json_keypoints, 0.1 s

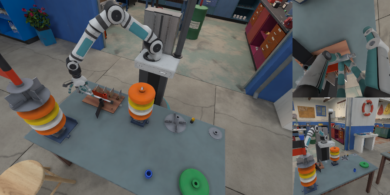R 472 -404 122, 0 0 -100, -97 -25 0, 13, tips 0 -15 147, 89 -29 145, 8 12 147, -8 11 145, -89 -29 145. Base. Camera 1009 274 913, -65 -19 -74, -37 93 8
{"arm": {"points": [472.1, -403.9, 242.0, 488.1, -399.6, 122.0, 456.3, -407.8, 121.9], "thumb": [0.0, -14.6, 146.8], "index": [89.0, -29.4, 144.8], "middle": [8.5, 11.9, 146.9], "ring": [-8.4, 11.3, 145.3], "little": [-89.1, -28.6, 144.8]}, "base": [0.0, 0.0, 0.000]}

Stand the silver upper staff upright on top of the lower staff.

{"arm": {"points": [470.2, -396.8, 252.7, 479.8, -395.0, 132.7, 460.5, -400.1, 132.8], "thumb": [0.0, -4.8, 141.3], "index": [88.6, -29.4, 144.9], "middle": [7.0, 2.1, 142.2], "ring": [-8.2, 7.0, 143.5], "little": [-89.2, -28.5, 144.7]}, "base": [-0.1, 0.1, 0.000]}
